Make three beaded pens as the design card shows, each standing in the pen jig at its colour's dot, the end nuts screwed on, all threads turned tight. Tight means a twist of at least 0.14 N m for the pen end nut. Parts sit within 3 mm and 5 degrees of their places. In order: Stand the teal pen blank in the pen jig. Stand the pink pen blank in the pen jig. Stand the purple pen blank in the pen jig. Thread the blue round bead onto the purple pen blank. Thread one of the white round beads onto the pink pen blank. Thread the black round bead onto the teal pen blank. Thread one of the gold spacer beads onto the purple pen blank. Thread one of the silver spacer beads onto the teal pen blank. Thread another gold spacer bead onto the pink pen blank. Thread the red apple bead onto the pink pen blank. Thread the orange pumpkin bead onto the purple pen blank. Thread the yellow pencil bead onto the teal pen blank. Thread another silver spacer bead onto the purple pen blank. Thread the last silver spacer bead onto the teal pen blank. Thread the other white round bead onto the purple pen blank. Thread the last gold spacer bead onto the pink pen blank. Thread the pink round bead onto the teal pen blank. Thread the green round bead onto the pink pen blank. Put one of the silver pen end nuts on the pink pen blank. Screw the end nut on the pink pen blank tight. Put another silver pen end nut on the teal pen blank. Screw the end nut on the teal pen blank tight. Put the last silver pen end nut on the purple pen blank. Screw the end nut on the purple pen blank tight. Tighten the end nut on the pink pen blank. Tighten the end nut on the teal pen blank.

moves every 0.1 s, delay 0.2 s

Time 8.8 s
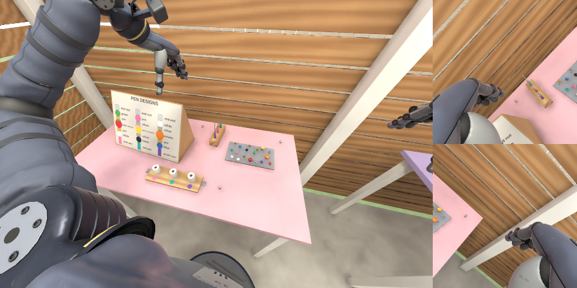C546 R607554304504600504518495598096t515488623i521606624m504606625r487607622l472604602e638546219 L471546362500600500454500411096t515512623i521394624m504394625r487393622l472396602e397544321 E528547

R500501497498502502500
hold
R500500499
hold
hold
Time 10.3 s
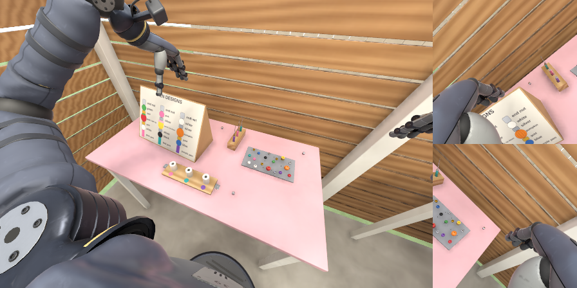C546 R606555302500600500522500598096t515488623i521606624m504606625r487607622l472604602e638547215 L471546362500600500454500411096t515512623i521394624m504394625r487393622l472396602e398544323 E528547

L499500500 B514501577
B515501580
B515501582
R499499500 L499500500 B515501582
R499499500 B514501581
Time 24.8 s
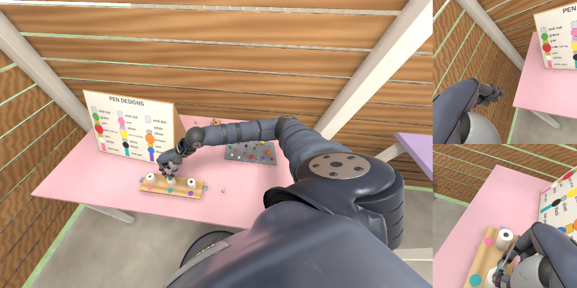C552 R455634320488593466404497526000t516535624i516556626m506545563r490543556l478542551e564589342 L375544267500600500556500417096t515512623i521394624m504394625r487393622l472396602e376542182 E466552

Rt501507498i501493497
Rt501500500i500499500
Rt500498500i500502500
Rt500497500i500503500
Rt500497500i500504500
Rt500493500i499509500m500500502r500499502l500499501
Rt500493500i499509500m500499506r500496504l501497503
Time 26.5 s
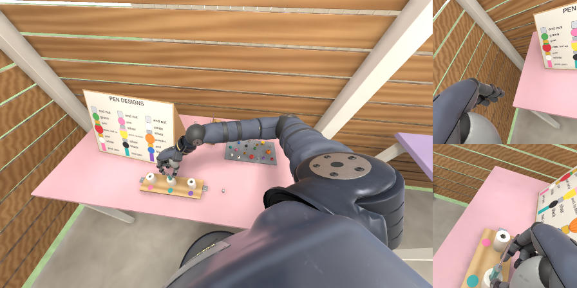C552 R456630323488593466404497526016t515525624i515568626m506544574r490541565l478539558e566587343 L375545267500600500556500417096t515512623i521394624m504394625r487393622l472396602e376542182 E466552

R525478533500506500500r500499501
R532481537500508500500
R534481538500509499500
R533481538500509499500
R532481537500508499500
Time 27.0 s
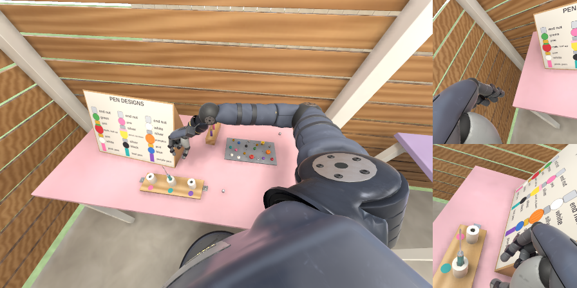C552 R468619338485593467407498536016t515525624i515568626m506544574r490540566l479539559e576578343 L375545267500600500556500417096t515512623i521394624m504394625r487393622l472396602e376543182 E466552

R532481538500508499500
R533481538500509499500
R533482539500509500500
R532483540500509500500
R531487541500509499500
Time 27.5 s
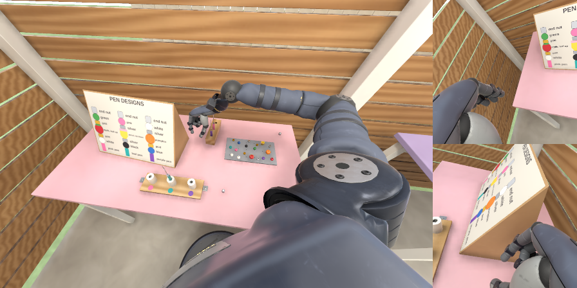C552 R487608361481594470414499552016t515525624i515568626m506544574r490540566l479539559e593566338 L375545267500600500556500417096t515512623i521394624m504394625r487393622l472396602e376543182 E466552

R529492543500509499500
R526499546500509499500
R523506547500510499500
R518512546500509499500e493501505
R514516544501509499500
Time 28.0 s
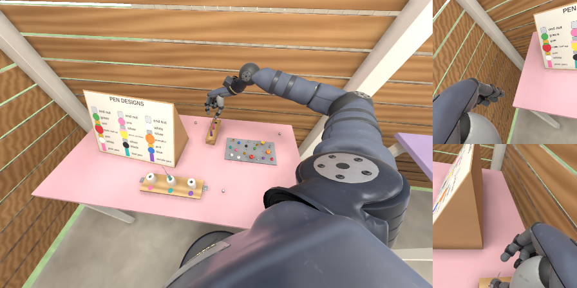C552 R501605385477594474425500566016t515525624i515568626m506544574r490540566l479539559e596564336 L375545267500600500556500417096t515512623i521394624m504394625r487393622l472396602e376543182 E466552

R510515536501507500500
R506512525501505500500
R503507514501503499500
R501503505
R501501501
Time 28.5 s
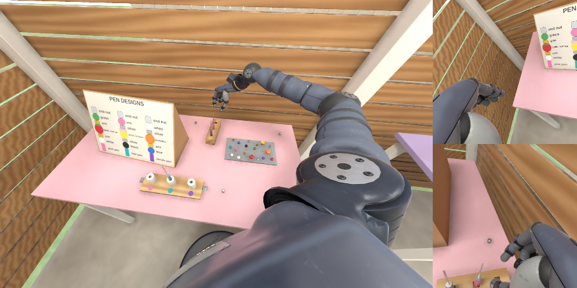C552 R506612401475594477432500574016t515525624i515568626m506544574r490540566l479539559e592566339 L375545267500600500556500417096t515512623i521394624m504394625r487393622l472396602e376543182 E466552

hold
hold
R498507498
R496515496
R493524494
R492530493
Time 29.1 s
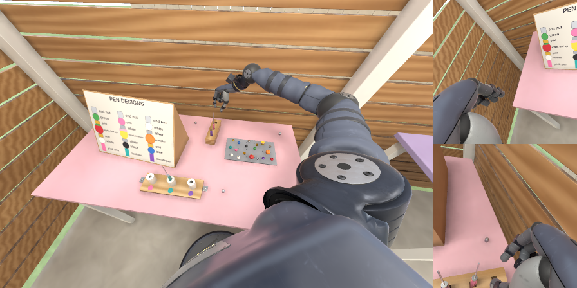C552 R506613402475594477432500574016t515525624i515568626m506544574r490540566l479539559e591566339 L375545267500600500556500417096t515512623i521394624m504394625r487393622l472396602e376543182 E466552

R491532492
R492530493
R494524494
R495519495
R496515496
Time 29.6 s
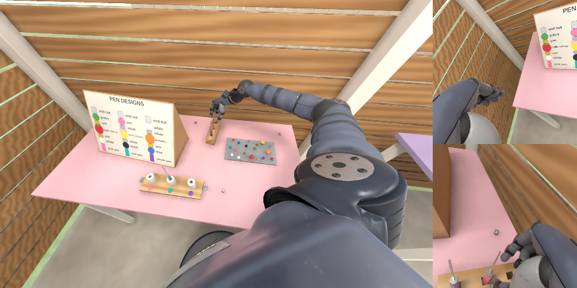C552 R502629398475594477432500574016t515525624i515568626m506544574r490540566l479539559e589573339 L375545267500600500556500417096t515512623i521394624m504394625r487393622l472396602e376543182 E466552

R497512497
R498507499
hold
hold
hold
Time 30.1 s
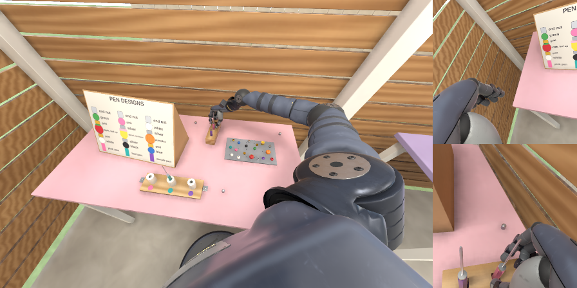C552 R500636396475594477432500574016t515525624i515568626m506544574r490540566l479539559e588575339 L375545267500600500556500417096t515512623i521394624m504394625r487393622l472396602e376543182 E466552

Rt500505500i500494500
hold
Rt499505500i500494500
Rt500505500i501493500
Rt500504500i501494500
Rt500505500i501493500
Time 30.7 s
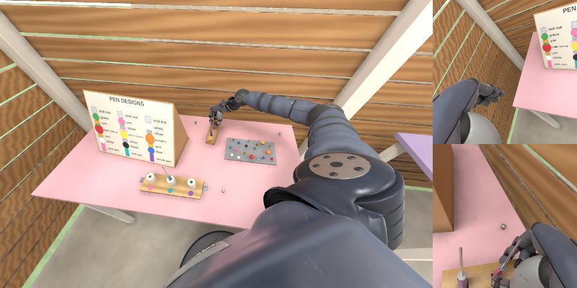C552 R500636396475594477432500574007t515531625i515561626m506544574r490540566l479539559e588575339 L375545267500600500556500417096t515512623i521394624m504394625r487393622l472396602e376543182 E466552

Rt500505500i501493500
Rt500501499i500497499
Rt501506498i501492497m500500499r500500499
Rt501512496i502488495m500500497r500500497l500500498
Rt501516495i502486494
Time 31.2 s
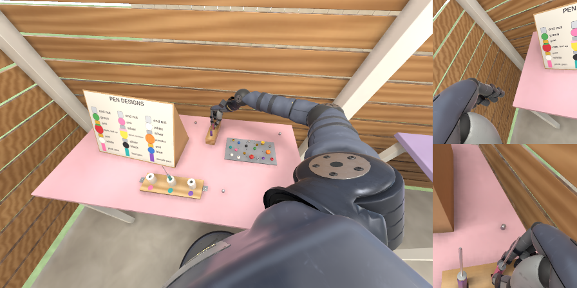C552 R500635396475594477432500574002t515533625i516556626m506544574r490540566l479539559e588575339 L375545267500600500556500417096t515512623i521394624m504394625r487393622l472396602e376543182 E466552

Rm500500497r500500497l501500497
R500495499t502516495m500500497r500500497
R500487499i502486495m500500497r500500497l501501498
R500477500m500500497r500500497l500500498
R500469500
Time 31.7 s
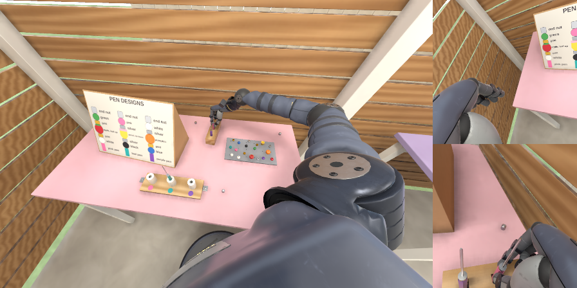C552 R500634396475594477432500574000t515534624i516555625m507544569r490540562l479539556e588575338 L375545267500600500556500417096t515512623i521394624m504394625r487393622l472396602e376543182 E466552

R499464499i503485494m500500497r500500497l500500498
R497463496e504485502
R492463492499499500500e503485502
R486463485499496500500m500500497r500501498l500501498
R479464477500494500500
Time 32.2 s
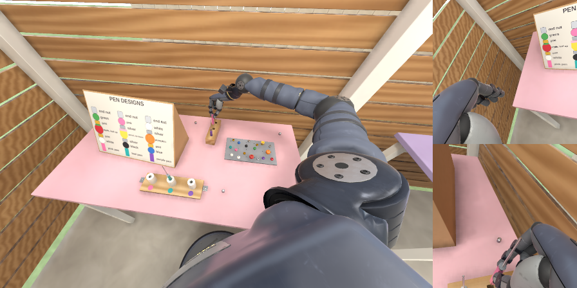C552 R499615395475594477432500574000t515535624i517555626m507544565r491540558l479540553e591567339 L375545267500600500556500417096t515512623i521394624m504394625r487393622l472396602e376543182 E466552

R475464473500493500500
R473465471500492500500m500501499r499501499l500501499
R472465470500492500500
R472466470500493500500
R472466470499493500500t503515495r500502500
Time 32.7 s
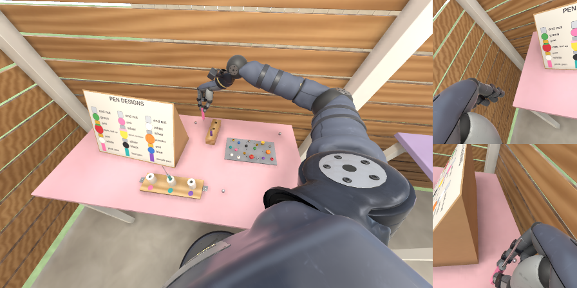C552 R486596380478594474423500564000t515535624i517555626m507545563r490541556l478541551e586564343 L375545267500600500556500417096t515512623i521394624m504394625r487393622l472396602e376543182 E466552

R471468469499493500500
R469471467500492500500
R468480465500491500500e473493511
R466492463500491500500
R466506464500491500500
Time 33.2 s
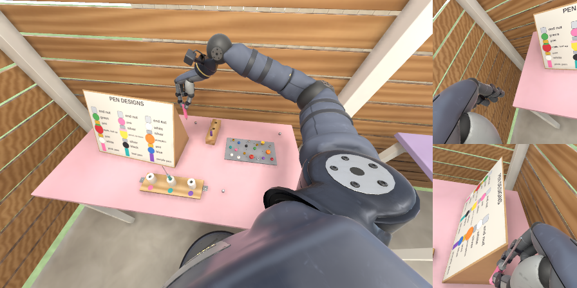C552 R471581365482594472416500554000t515535624i517555626m507545562r490543556l478541551e577562347 L375545267500600500556500417096t515512623i521394624m504394625r487393622l472396602e376543182 E466552

R467519465500491501500
R470529468499492501500
R473534470500492500500
R474536471500493500500
R474537471500493500500
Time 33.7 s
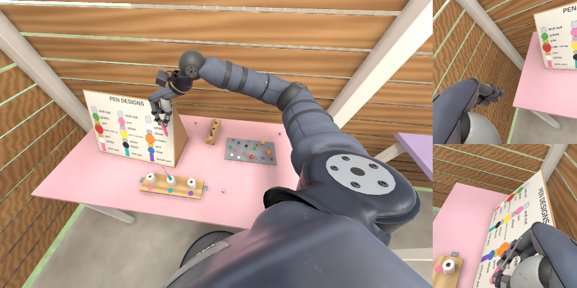C552 R454589346487594469408500540000t515535624i517555626m507545562r490543556l478541551e562565351 L375545267500600500556500417096t515512623i521394624m504394625r487393622l472396602e376543182 E466552

R474537472500493500500e476518497
R474537472500493501500e476517496
R475536473500494501500
R477534474500494500500
R481527479500495500500
